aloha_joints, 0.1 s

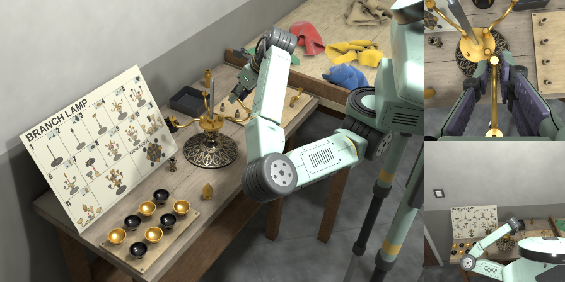R joints -57 95 51 137 82 97 -56, 590 -95 209, 44 -21 -87, -43 -90 0, 15. Torso joints 610. Base. Camera 404 1016 981, 17 -75 -64, -97 -24 2
[-0.991, 1.662, 0.883, 2.388, 1.428, 1.684, -0.983, 0.12, 0.610, 0.000, 0.000, 0.000]

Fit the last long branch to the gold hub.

[-1.052, 1.499, 0.884, 2.312, 1.400, 1.678, -0.504, 0.05, 0.610, 0.000, 0.000, 0.000]
